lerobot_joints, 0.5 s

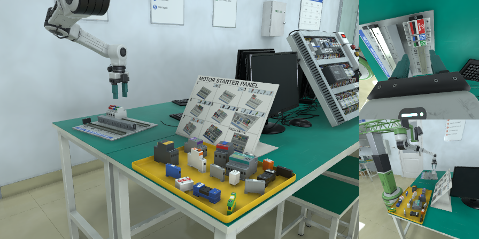R joints -90 83 112 72 -90 -67 94, 662 432 147, 0 1 -100, 97 23 0, 53. Torso joints 506. Base. Camera -68 -880 418, 63 73 -26, 75 -66 0
{"j1.pos": -90.2, "j2.pos": 83.2, "j3.pos": 111.9, "j4.pos": 71.9, "j5.pos": -89.8, "j6.pos": -66.9, "j7.pos": 93.7, "grip.pos": 57, "t1.pos": 506.2, "forward.pos": 0.0, "left.pos": 0.0, "turn_left.pos": 0.0}

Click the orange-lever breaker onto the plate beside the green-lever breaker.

{"j1.pos": -94.8, "j2.pos": 89.3, "j3.pos": 107.7, "j4.pos": 99.3, "j5.pos": -86.3, "j6.pos": -72.6, "j7.pos": 59.8, "grip.pos": 61, "t1.pos": 500.6, "forward.pos": 0.0, "left.pos": 0.0, "turn_left.pos": 0.0}
